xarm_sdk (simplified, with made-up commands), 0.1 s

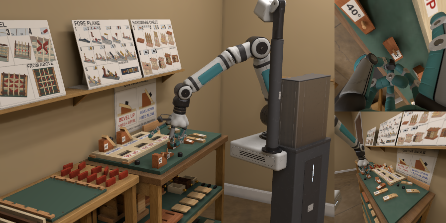R 303 450 905, 12 12 -99, 45 -89 -5, 20, tips 0 -16 145, 110 -35 131, 12 15 146, -11 16 147, 20 6 93. Base. Camera -1107 1687 1473, 74 -63 -22, -65 -76 0
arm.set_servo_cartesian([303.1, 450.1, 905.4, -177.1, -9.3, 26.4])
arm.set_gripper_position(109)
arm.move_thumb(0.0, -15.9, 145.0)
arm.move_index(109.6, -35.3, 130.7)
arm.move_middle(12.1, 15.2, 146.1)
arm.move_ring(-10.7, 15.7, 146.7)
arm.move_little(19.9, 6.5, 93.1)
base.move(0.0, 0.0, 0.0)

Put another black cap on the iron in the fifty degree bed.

arm.set_servo_cartesian([343.4, 447.7, 916.9, -172.2, -11.4, 36.5])
arm.set_gripper_position(29)
arm.move_thumb(0.0, -8.1, 140.7)
arm.move_index(111.4, -35.9, 128.9)
arm.move_middle(11.0, 9.0, 143.3)
arm.move_ring(-9.2, 9.2, 143.8)
arm.move_little(19.8, 6.5, 93.1)
base.move(0.0, -0.1, 0.0)
